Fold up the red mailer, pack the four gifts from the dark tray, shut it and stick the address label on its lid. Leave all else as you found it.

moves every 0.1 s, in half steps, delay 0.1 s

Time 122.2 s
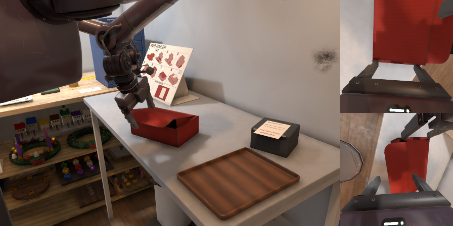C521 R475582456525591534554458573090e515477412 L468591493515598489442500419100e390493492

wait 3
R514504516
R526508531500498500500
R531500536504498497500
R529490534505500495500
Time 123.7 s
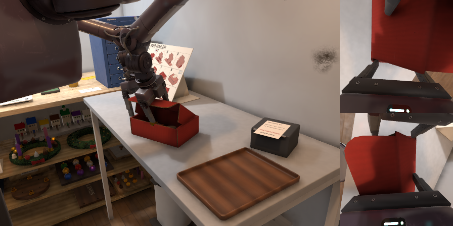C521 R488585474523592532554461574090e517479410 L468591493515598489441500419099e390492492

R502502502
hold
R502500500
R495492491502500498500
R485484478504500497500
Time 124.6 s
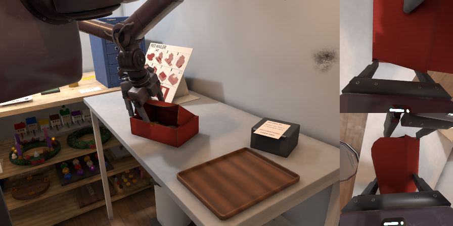C521 R481580464522592532554461575090e518476409 L468591493515598489441500419099e390492492

R482502472484500512500
R487512480484500512500
R492512489489500508500
R497506496495500505500
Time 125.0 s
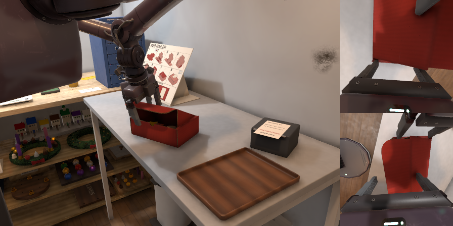C521 R478582460515596522557473578110e519477408 L468591493515598489441500419099e390492492

hold
hold
R505498507487500510500
R512496514474500518500
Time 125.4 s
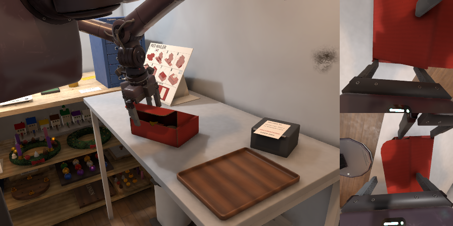C521 R478582460512598517557479579110e520477408 L468591493515598489441500419099e390492492

R514494516469500522500
R512496514472500520500
R512500514489500508500
R510506513505500495500
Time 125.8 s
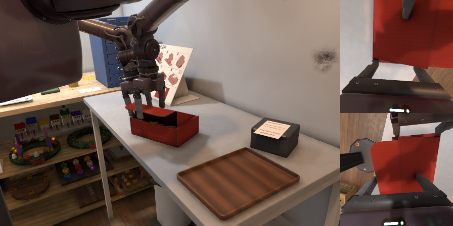C521 R481581464500600500559500581110e518478409 L468591493515598489441500419099e390492492

R509508509515500490500
R509510509518500487500
R512512513516500488500
R514512516515500490500e495500505
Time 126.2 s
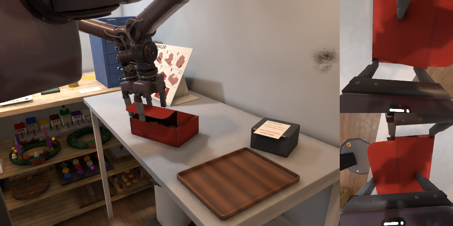C521 R482583466508599511558487580110e519479409 L468591493515598489441500419099e390492492

R517512520511500492500
R519512522511500492500
R519508524516500488500
R519502522522500485500
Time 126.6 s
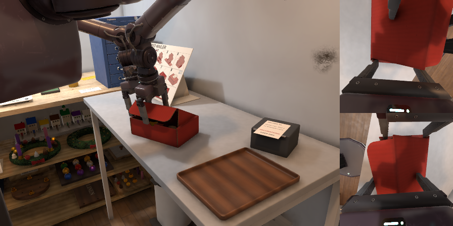C521 R485585470514597520557476579110e518479410 L468591493515598489441500419099e390493492

R512498514516500488500
hold
hold
R505498503502502500480
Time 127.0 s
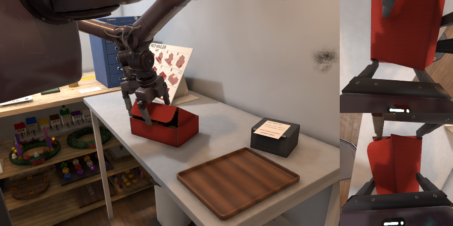C521 R486585471519595526555468577110e518479410 L468591493515598489441500419099e390493492

hold
hold
hold
hold
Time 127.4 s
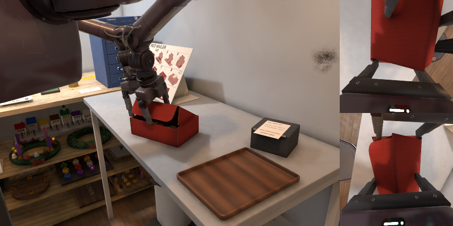C521 R487585472519594527555467576093e518479410 L468591493515598489441500419099e390492492

hold
hold
hold
R509508509500500500500
R515510518
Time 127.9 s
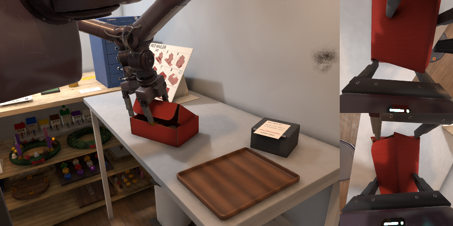C521 R487585472519594528555466576092e518479410 L468591493515598489441500419099e390493492

R514512516493500505500
R510512511485500510500
hold
R500500498502500500500 L502500500500500500500
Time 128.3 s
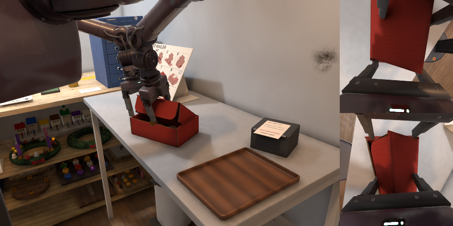C521 R489586475516596523556472578092e517480410 L468591493515598489441500419099e390493492

R500500498
hold
hold
hold
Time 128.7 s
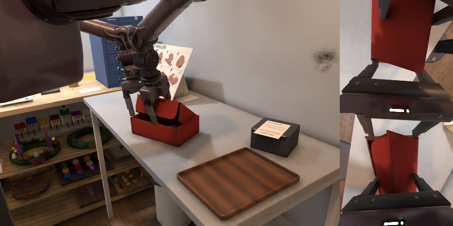C521 R489586475517595525556470577091e518480410 L468591494516598489441500419100e389492492

R497510494483500510500
R497518494469500520500
R495524491469500522500
R494532489472500520500
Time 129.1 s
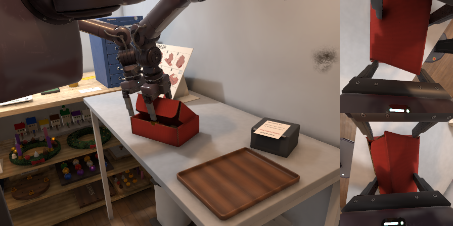C521 R489585475511598515558482580093e516481411 L468590493516598489441500419100e390493492

R497526492480500515500
hold
hold
L497502496
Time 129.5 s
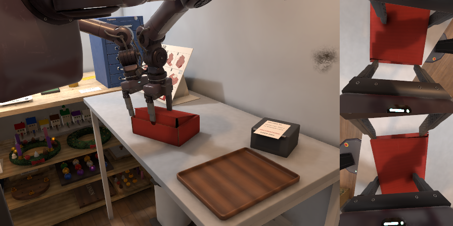C521 R488588475504600505559493581091e515483412 L468591494516598489441500419100e390492492

R500498498500500500500 L500498498
hold
hold
R499500496 L499498496
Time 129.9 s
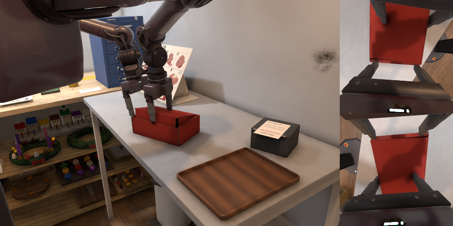C521 R488588475504600506559493581090e515483412 L468591494515598489441500419100e389492492

hold
hold
R497502490496500503500
R494506487493500507500
R492504483493500505500
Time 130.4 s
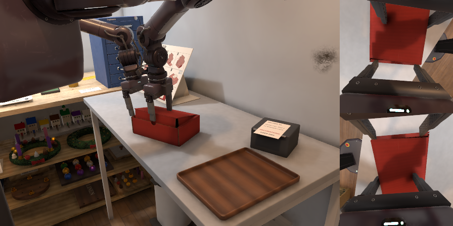C521 R488589474502600503559496581091e515484412 L468590494515598489441500419100e389492492

R491498481
R482486470496500503500
R470474456
R462472445498500502500
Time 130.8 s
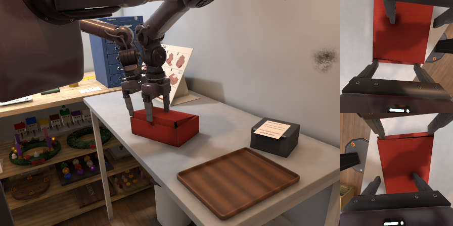C521 R484586468500600501559499581090e517482410 L468590494515598489441500419100e389492492

R460480443
R472500457
R487518480
R497526492e493508507
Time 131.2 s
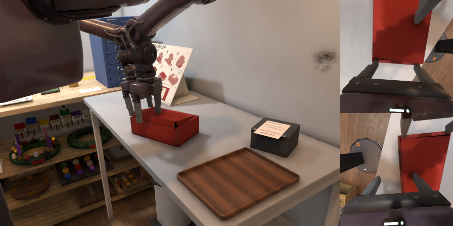C521 R478585459500600500559500581090e520483408 L468590493515598489441500419100e389492492

R500524498e493510507
R500522498e495512507
R499520496e497516505
R500514498e495510505
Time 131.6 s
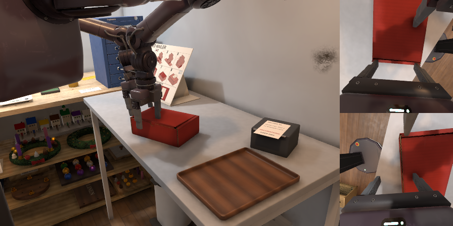C521 R478590459500600500559500581090e519484409 L468590494515598489441500419100e390492492

R500512498e495508505
Re499506504
hold
hold
